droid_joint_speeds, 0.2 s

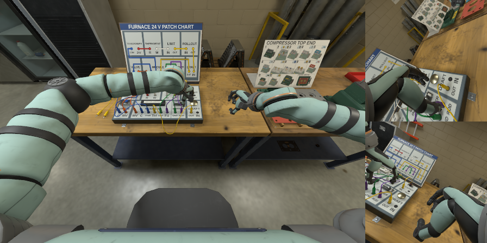R joints 49 77 -47 130 59 -65 103, 477 -199 208, 18 36 -92, 98 -7 16, 23, tips 13 15 91, 13 64 92, 5 37 62. L joints 84 33 -76 88 75 -69 70, 552 -23 164, 2 2 -100, -87 50 -1, 54, tips 13 -6 104, 20 -72 105, 5 -72 105. Torso joints 287. Base. Head 0 49. Camera 113 -2 587, 59 0 -80, 0 -100 0

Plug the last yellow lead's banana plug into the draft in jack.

[0.01, -0.04, -0.01, 0.00, -0.01, -0.04, 0.03, 0.71, 0.000, 0.000, 0.000, 0.000, 0.000, 0.000, 0.000, 0.000, 0.000, -0.09, 0.23, 0.11, 0.11, 0.34, 0.36, -1.08, 0.33, 0.000, 0.000, 0.000, 0.000, 0.000, 0.000, 0.000, 0.000, 0.000, 0.000, 0.000, 0.000, 0.00, 0.00, 0.00]
